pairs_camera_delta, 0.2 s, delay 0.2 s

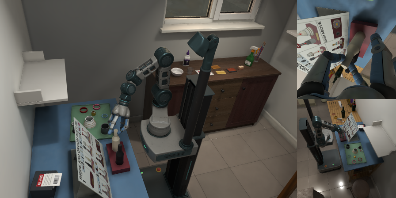R -193 190 1429, -28 96 1, 94 27 -23, 17, tips 0 -18 157, 99 0 156, 0 19 157, -98 0 156. Base. Camera 1211, 8 -80 -60

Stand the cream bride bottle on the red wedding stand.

position x=+0 y=+8 z=+7 rotation rx=+0.0 ry=+0.0 rz=+0.1 grip=-15 thumb thumb_x=+0 thumb_y=+10 thumb_z=-5 index index_x=+0 index_y=+0 index_z=+0 middle middle_x=+0 middle_y=-16 middle_z=-9 ring ring_x=+0 ring_y=+0 ring_z=+0 | base forward=+0 left=+0 turn_left=+0.0
